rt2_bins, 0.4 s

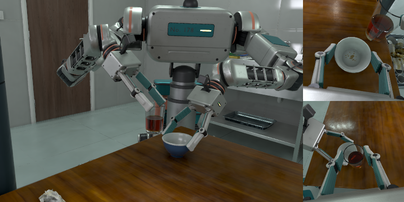R 667 -175 910, 42 64 -64, 84 -54 0, 56. L 673 -96 802, 43 -59 -68, -80 -60 0, 94. Camera 1373 -194 1093, -97 2 -25, 1 100 3

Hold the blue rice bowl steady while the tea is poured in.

0 136 136 123 83 128 152 173 128 128 128 128 128 128 98
